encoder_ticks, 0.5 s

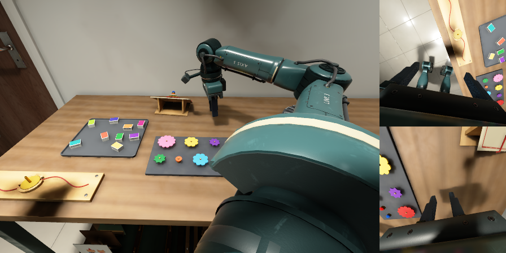R joints 75 93 -69 95 -93 104 -40, 329 -561 60, -13 -8 -99, 67 -74 -3, 31. L joints 122 10 -98 74 -59 97 -117, 462 4 225, 0 0 -100, 0 -100 0, 110. Torso joints 252. Base. Head -54 37. Camera 81 -70 394, 47 -65 -60, -81 -59 0
2904,3102,1265,3131,990,3228,1587,31,3435,2159,933,2885,1373,3149,722,110,252,0,0,2048,1434,2468

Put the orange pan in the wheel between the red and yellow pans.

2957,2850,1250,3039,935,3317,1756,31,3434,2159,933,2885,1373,3149,722,110,252,0,0,2048,1435,2468
